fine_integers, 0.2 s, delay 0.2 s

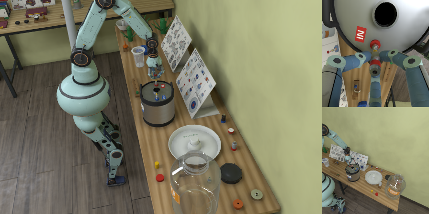R 398 -65 284, 1 0 -100, -92 40 0, 17, tips 0 -16 146, 14 8 146, -14 8 146. Base. Camera 166 -1625 1460, 12 73 -67, 98 -21 -6
39800,-6488,28362,-17156,26241,-24,1653,0,-1638,14583,1411,771,14565,-1412,819,14614,0,0,0

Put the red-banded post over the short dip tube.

39784,-6487,27788,-17148,26232,-68,190,0,-574,14068,-18,-88,13764,139,-62,13730,6,-16,0
